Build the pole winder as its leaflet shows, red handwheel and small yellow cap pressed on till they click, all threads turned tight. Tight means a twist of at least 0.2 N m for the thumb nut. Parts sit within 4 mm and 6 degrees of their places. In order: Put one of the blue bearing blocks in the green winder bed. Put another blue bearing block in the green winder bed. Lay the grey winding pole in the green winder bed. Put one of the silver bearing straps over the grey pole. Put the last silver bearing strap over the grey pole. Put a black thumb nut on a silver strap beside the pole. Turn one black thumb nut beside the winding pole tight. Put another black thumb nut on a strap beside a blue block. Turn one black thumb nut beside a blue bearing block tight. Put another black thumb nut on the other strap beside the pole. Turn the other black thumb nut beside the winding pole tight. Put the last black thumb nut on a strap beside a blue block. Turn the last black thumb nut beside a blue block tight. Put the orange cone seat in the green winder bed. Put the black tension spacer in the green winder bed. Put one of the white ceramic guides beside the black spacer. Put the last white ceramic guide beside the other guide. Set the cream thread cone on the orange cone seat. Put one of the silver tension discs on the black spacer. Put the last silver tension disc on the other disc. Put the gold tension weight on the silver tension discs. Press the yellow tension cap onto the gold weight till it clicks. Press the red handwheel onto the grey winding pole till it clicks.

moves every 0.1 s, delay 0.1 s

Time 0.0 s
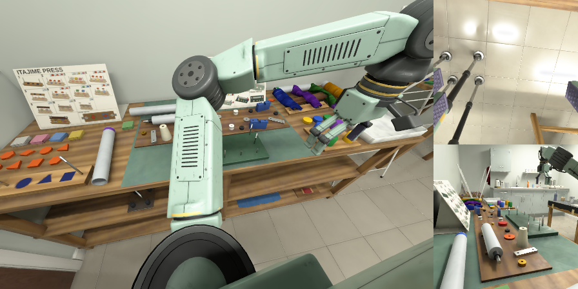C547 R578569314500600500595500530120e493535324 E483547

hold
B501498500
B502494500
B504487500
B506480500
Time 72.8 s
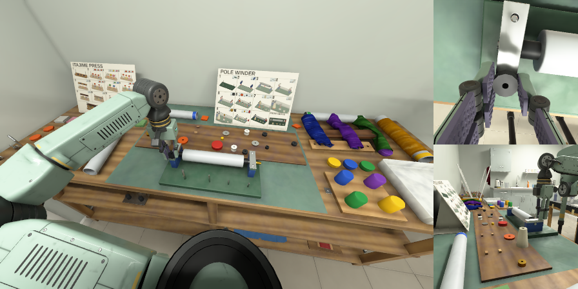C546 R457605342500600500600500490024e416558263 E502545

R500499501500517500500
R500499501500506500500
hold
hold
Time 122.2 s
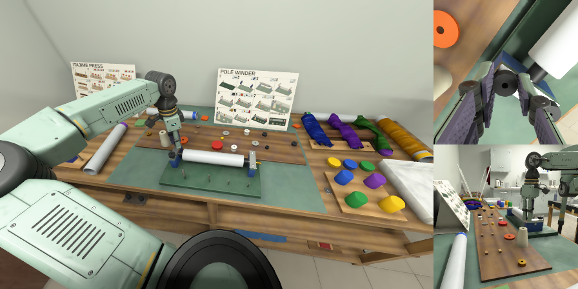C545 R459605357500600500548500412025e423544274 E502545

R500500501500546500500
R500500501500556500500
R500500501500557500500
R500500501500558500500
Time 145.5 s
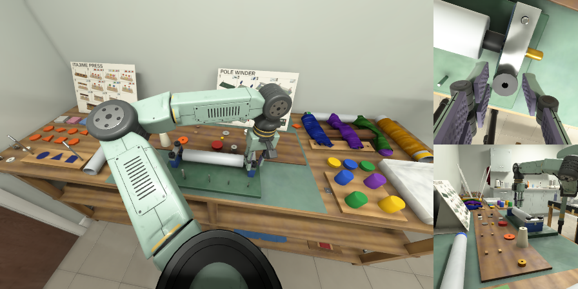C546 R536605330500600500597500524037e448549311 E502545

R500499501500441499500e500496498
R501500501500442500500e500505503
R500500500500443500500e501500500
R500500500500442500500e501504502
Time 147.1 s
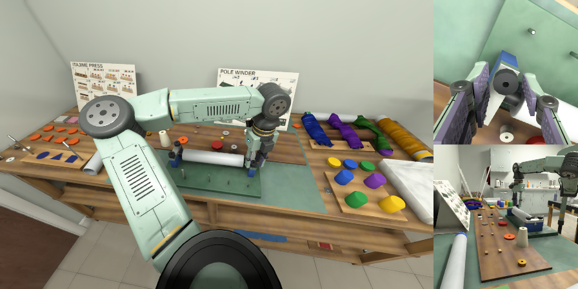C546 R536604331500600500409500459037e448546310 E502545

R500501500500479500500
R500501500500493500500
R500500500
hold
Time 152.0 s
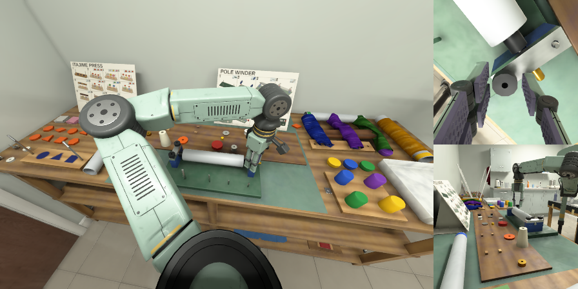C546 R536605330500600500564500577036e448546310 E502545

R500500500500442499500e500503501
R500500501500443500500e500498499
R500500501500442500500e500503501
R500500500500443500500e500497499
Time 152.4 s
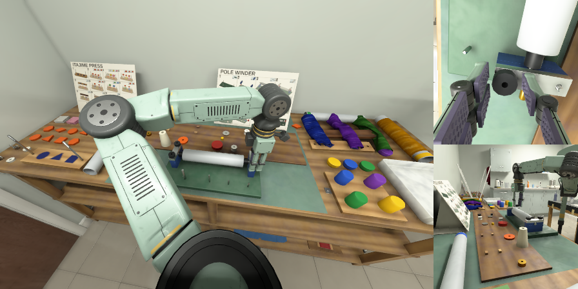C546 R536605331500600500486500599036e448546310 E502545

R500500500500442500500e499503501
R499500500500443500500e499497498
R500500501500442500500e498502500
R499500500500442500500e500496498
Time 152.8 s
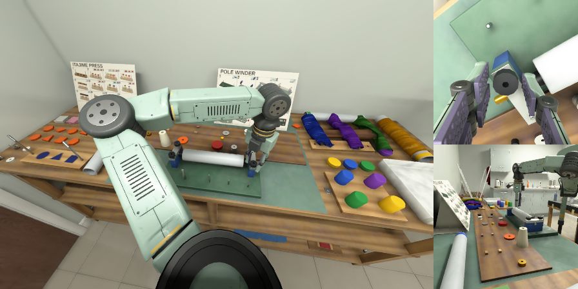C546 R536605331500600500418500557036e448546310 E502545

R500500500500442500500e499503501
R499500500500442500500e499502500
R500500500500442500500e499505502
R499500499500445500464e500496498
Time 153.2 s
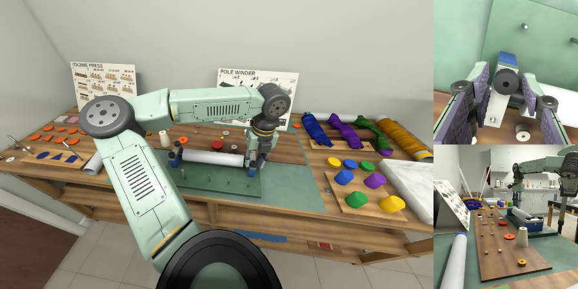C546 R536605331500600500401500488036e448546310 E502545

R500500499500461500500e500498499
R499501500500479500500
R500501501500492500500e500504502
hold
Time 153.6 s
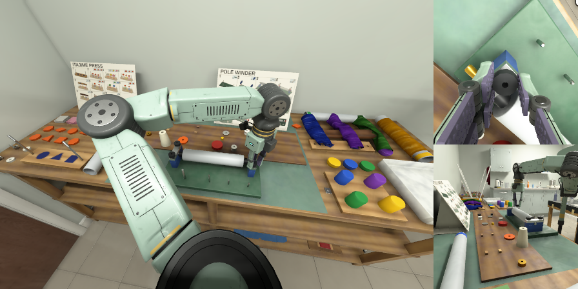C546 R536605330500600500424500435025e448545309 E502545

hold
hold
R501500501500523500500
R501500501500546500500
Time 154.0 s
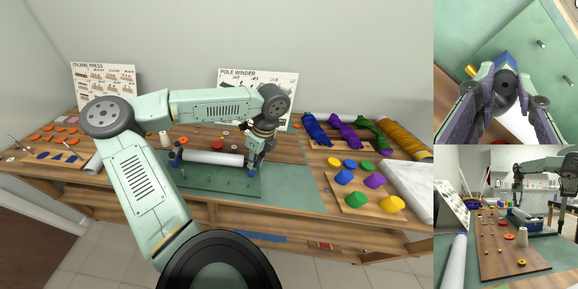C545 R536605331500600500423500436024e448546310 E502545

R501500501500557500500
R501500501500558500500e501525510
R501500501500557500500
R501500501500556500500e502511505
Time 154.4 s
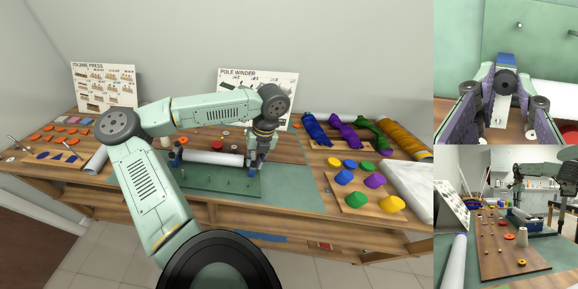C546 R536605331500600500400500510024e448555313 E502545

R501500500500557500500e501502501
R501500500500557500500
R501500500500557500500e502500501
R501500500500556500500
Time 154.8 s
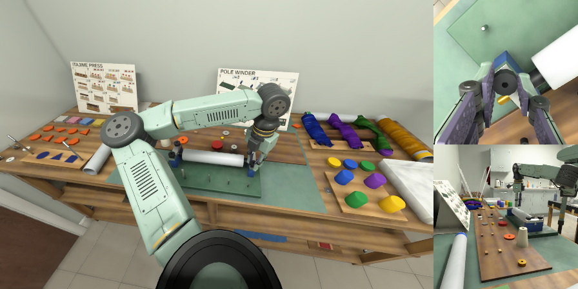C546 R536604331500600500439500579024e448558315 E502545

R500500500500557500500e500497499
R500500500500556500500e500497499
R500500500500556500500e500500500
R500500500500556500500e500497499
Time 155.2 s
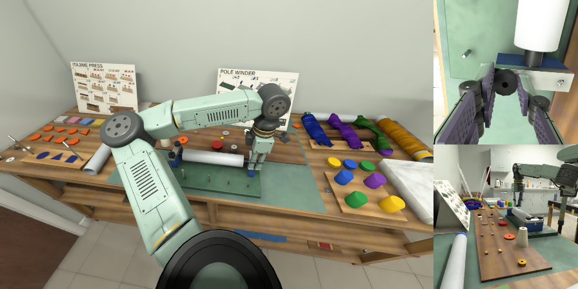C546 R536605330500600500515500599024e448558315 E502545

R500500500500557500500
R500500500500556500500e499497499
R499500500501556500500e499499499
R499500500501557500500e499496498
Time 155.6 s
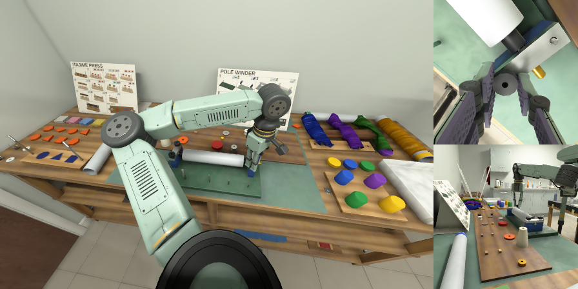C546 R536605330500600500576500565024e449558315 E502545

R499500500500557500500e499499499
R499500500500557500500e499502500
R499500501500557500500e498497498
R499500501500556500500
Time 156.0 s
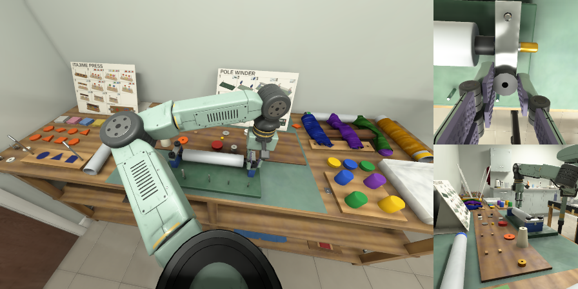C546 R536605330500600500598500479024e448558315 E502545

R499500501500556500500
R499500501500554500500
R499500501500543500500
R500500501500531500512
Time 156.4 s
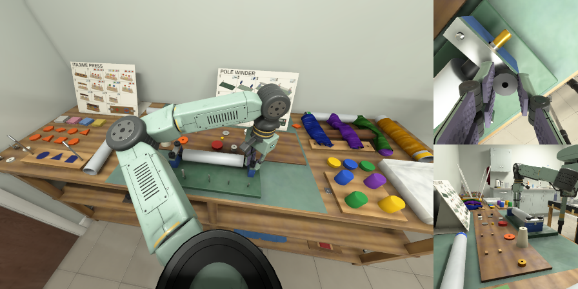C546 R536605330500600500555500416024e449562316 E502545

R500500501500517500500
hold
hold
R500500500500500500500
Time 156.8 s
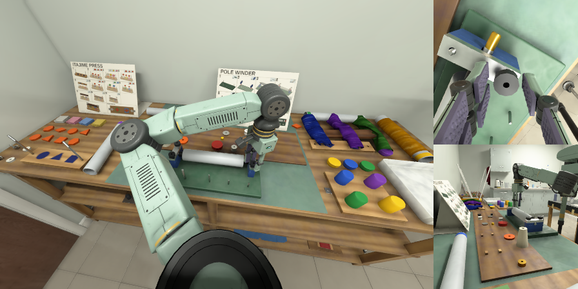C546 R536605330500600500536500407036e449565317 E502545

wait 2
R500500500500477500500
R500500499500454500500
R500500499500442500500e496477492
R501500499500442499500
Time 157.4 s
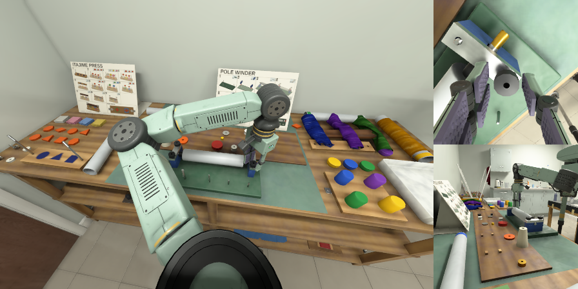C546 R536605330500600500562500422036e449562316 E502545

R501499500500441500500
R501499500500443500500
R501500501500443500500
R500500500500442499500
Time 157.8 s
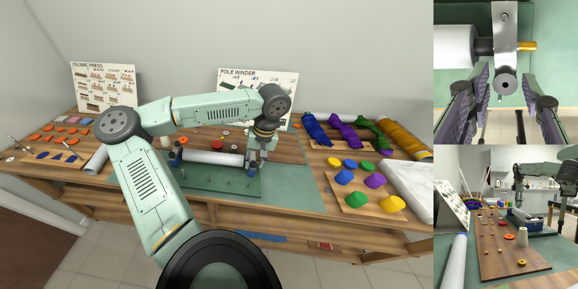C546 R536605330500600500600500494036e448553313 E502545

R500500500500442499500
R500500500500443500500e500492497
R500500501500443500500e501505503
R501500501500442500500e500504502
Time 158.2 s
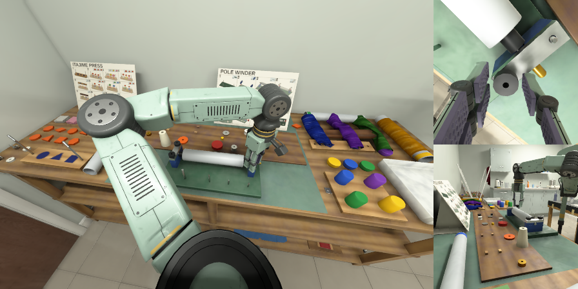C545 R536605330500600500572500570036e448545310 E502545

R500500501500443500500e501495498
R500499500500442500500e500497499
R500499501500443500500e499504502
R500500501500442500500e499503501
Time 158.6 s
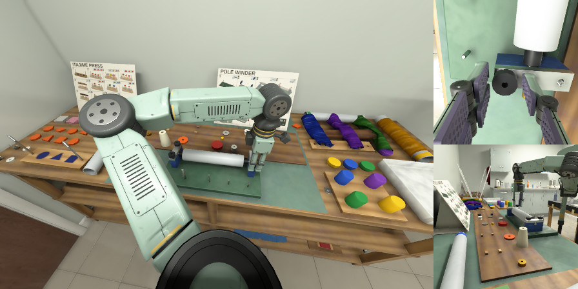C545 R536605331500600500496500600036e448546310 E502545

R499501501500441500500e500496498
R499500500500443500500e499497498
R499500500500442500500e499499499
R500500500500443500500e499502500
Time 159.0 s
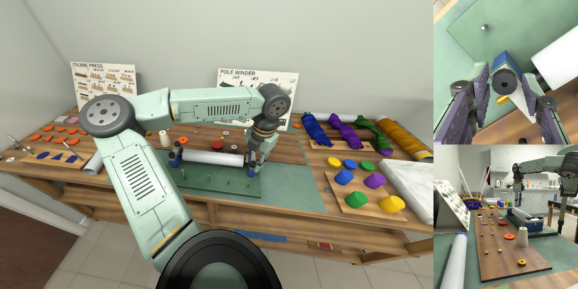C546 R536605331500600500423500564036e448546310 E502545

R500500500500442500500e499504501
R500500500500442500500e499502501
R499500500500441500500e499496498
R499500499500443500500e499497498
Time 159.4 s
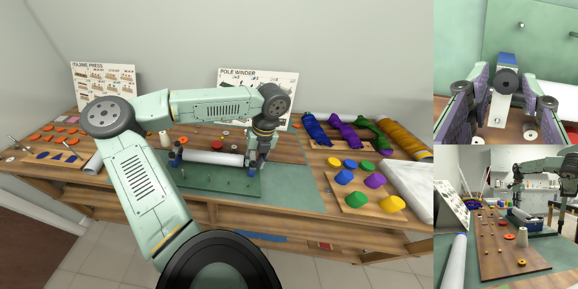C546 R536605331500600500401500486036e448546310 E502545

R500500499500443500500e499504501
R500500500500446500464e499503501
R500501500500462500500
R500501499500480500500
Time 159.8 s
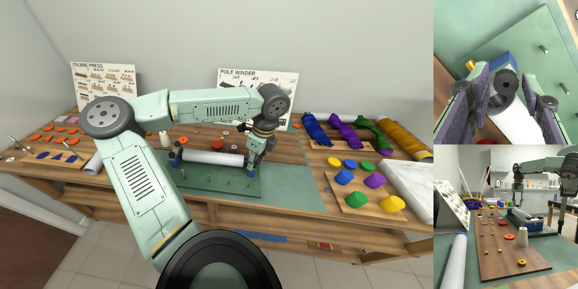C546 R536605331500600500435500424036e448546310 E502545

R500500499500492500500
hold
hold
hold
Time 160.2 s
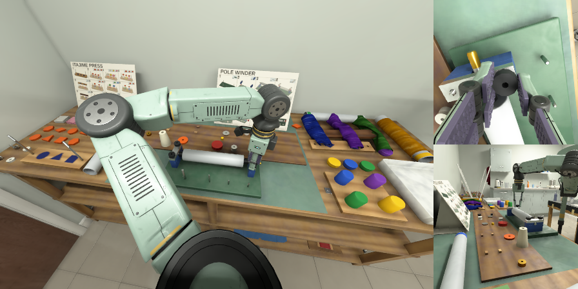C546 R536605330500600500458500409024e448545309 E502545

hold
R500500501500523500500e499514506
R501500501500545500500
R501500501500554500500
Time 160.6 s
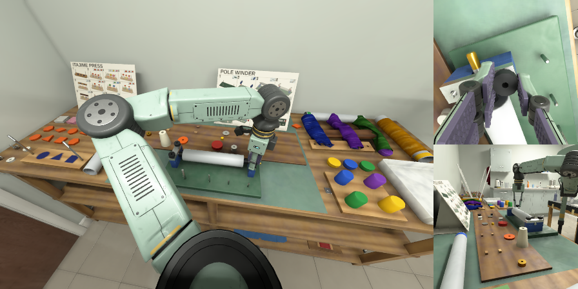C546 R536605330500600500455500411024e448547310 E502545

R501500501500557500500
R501500501500557500500e501524509
R501500501500557500500
R501499501500557500500e502506503
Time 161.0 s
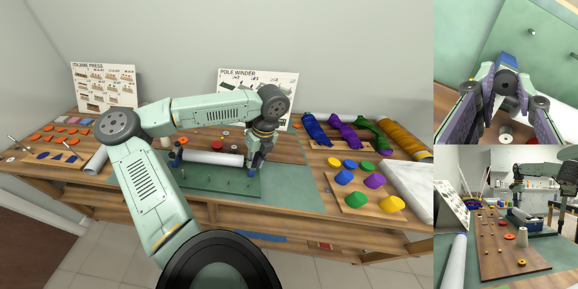C546 R536605331500600500403500477024e448556314 E502545

R501499500500557500500
R501499500500556500500e500497499
R501499500500556500500e499497499
R501499500500556500500e500499500
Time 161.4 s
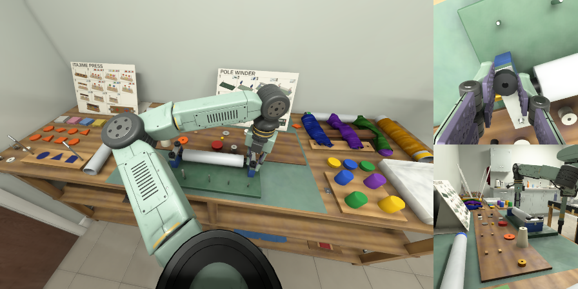C546 R536605331500600500416500555024e448559314 E502545

R500499500500556500500e500496499
R500499500500557500500
R500499500500557500500e500500500
R500499500500555500500e500499500
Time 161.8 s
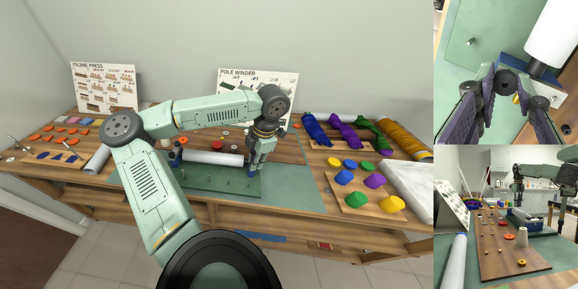C546 R536605330500600500472500596024e448558315 E502545

R500499500500556500500e500500500
R500499500501555500500e500497499
R500499500501556500500
R499499500501556500500e499496498
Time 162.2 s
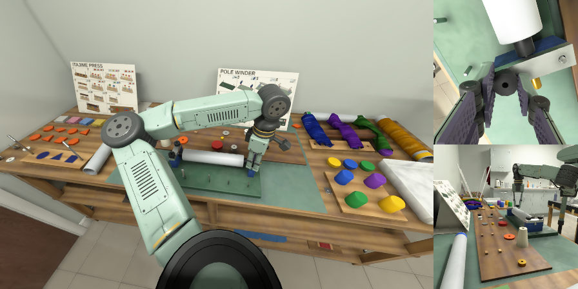C546 R536605330500600500558500582024e449558315 E502545

R499499500501556500500e500498499
R499499500501555500500e499502500
R499499501501557500500e499499499
R499499501500557500500
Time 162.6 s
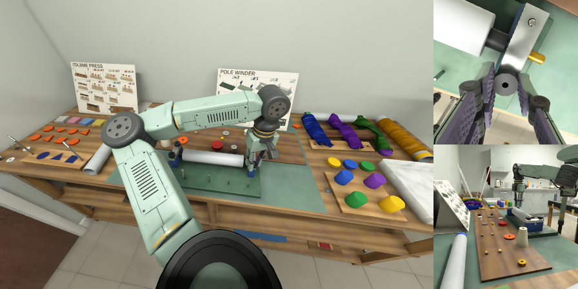C546 R536605330500600500597500525024e448559315 E502545

R499499501500556500500e498497498
R499499501500557500500e499498499
R499499501501553499500
R500499501501535499500
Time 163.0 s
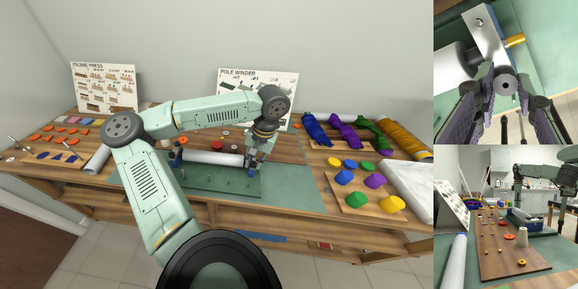C546 R536605330499600499580500440024e448558315 E502545

R500499501500515500500
hold
hold
R500499500500502500512
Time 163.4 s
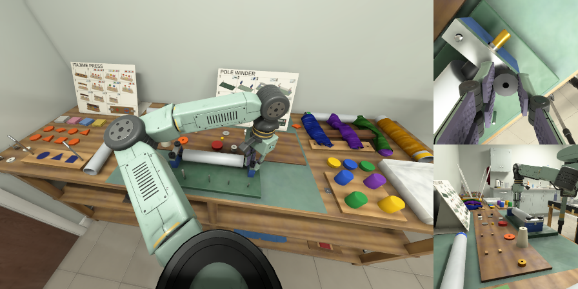C546 R536605330500600500559500419024e448561315 E502545

hold
hold
R500499500
hold
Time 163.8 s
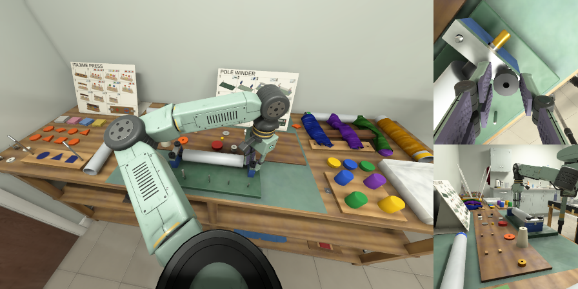C546 R536605330500600500558500418034e448561315 E502545

hold
R500498500
R500490500
R501481502500498500508
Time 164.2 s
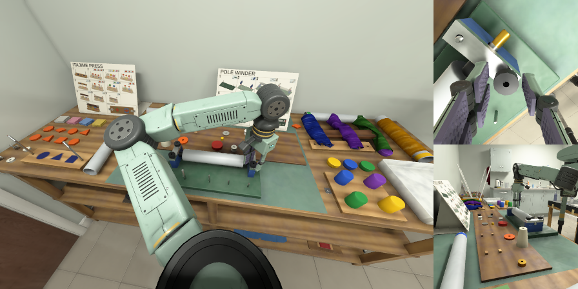C546 R536604330500600500557500418036e449561315 E502545

R506482511500484500500
R510489521500468500500
R514497528500457500500
R515501532500452500500
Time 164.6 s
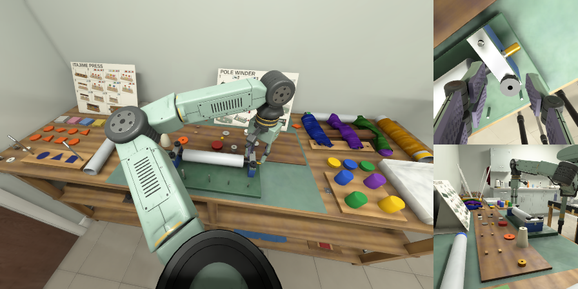C546 R539598336500600500580500439044e452556316 E502545

R516503533501451500500
R515503533501451500500
R515504534501449500500e522484506
R516504534501449500500
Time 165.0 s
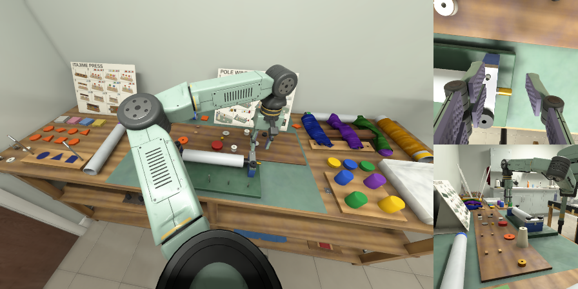C546 R545599350500600499600500506044e460549319 E502545

R516503533501451500500
R516503533501450500500
R516504533501450499500e524503511
R516504534501449499500e525509513
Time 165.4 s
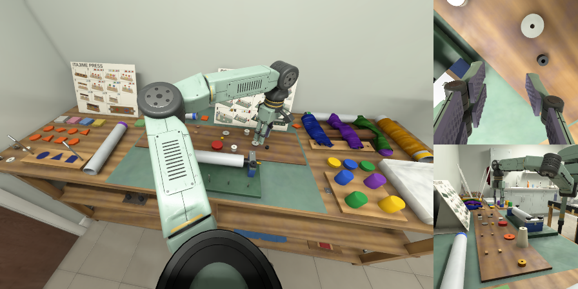C546 R552601364499600499570501571044e470545323 E502545

R515504533501450500500e526507511
R516504533501450500500e529502509
R516504532501451500500
R516504533501450500500
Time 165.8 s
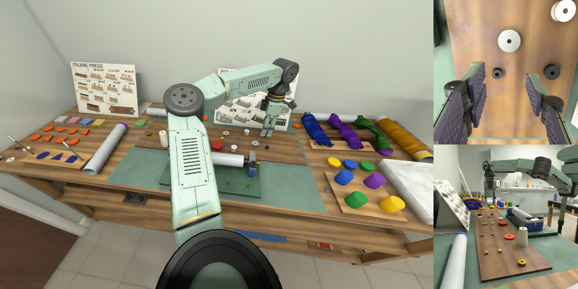C546 R558602378500600499506501600044e482547327 E502545

R515506532501449500500
R514509529501450500500
R511513524501450500500
R509518520501450500500
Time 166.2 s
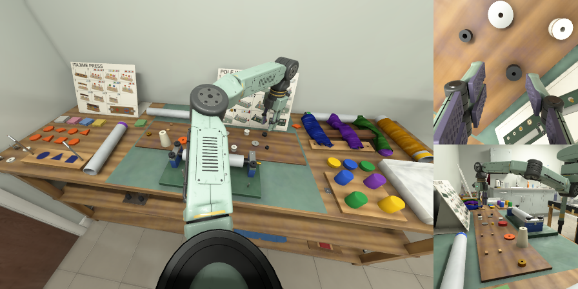C546 R563604389500600499445501584044e496549330 E502545

R507522514501452500500
R505525509501456500500
R503521504501466500500
R501515502500476500500
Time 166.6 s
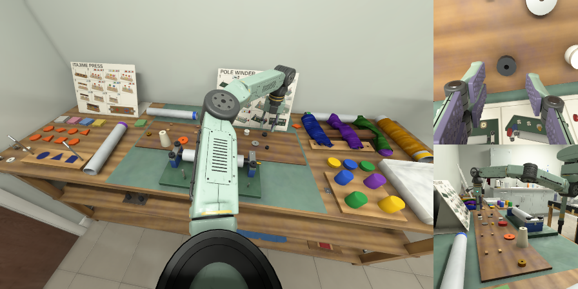C546 R567614396500600500403500524044e503553331 E502545

R500508500500488500500
hold
hold
hold
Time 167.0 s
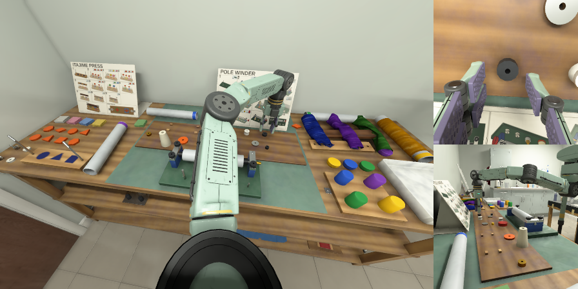C546 R567617396500600500400500508044e503554332 E502545

R499506498
R498513497
R498517497
R499515499
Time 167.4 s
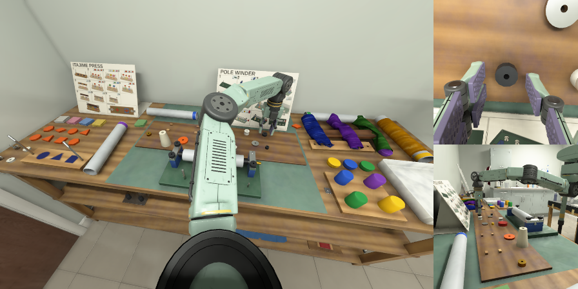C546 R566620395500600500400500509044e502555332 E502545

R500510499
hold
hold
hold
R500500501500500500460
